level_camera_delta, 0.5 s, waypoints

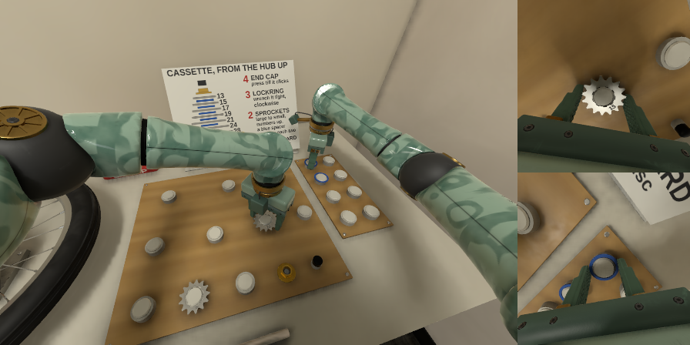R 181 417 506, -1 100 0, 28 0 96, 43. L 18 420 278, -1 100 0, 85 1 -53, 63. Base. Head -14 43. Camera 442, 0 68 73, 100 0 0

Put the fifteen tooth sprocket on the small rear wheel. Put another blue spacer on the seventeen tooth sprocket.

R500443501500500500490 L500443500500505500492 B500500500
